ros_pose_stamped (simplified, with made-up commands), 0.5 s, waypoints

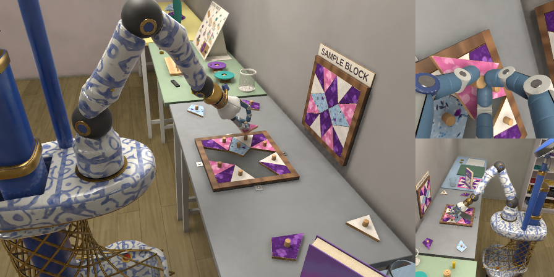R 580 96 94, 71 14 -69, 50 -79 36, 10, tips 0 -15 146, 7 4 143, -13 8 146. Base. Camera 166 -861 685, 23 81 -55, 97 -26 2
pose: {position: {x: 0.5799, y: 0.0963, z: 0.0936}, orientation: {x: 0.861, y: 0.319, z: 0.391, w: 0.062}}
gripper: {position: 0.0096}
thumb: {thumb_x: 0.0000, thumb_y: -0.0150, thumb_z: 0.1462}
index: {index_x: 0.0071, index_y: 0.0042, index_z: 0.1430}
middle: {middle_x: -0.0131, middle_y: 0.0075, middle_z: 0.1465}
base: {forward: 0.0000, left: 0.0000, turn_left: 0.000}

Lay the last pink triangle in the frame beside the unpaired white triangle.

pose: {position: {x: 0.5759, y: -0.0783, z: 0.0859}, orientation: {x: 0.915, y: 0.081, z: 0.360, w: 0.165}}
gripper: {position: 0.0000}
thumb: {thumb_x: 0.0000, thumb_y: -0.0110, thumb_z: 0.1441}
index: {index_x: 0.0068, index_y: 0.0040, index_z: 0.1428}
middle: {middle_x: -0.0083, middle_y: 0.0022, middle_z: 0.1434}
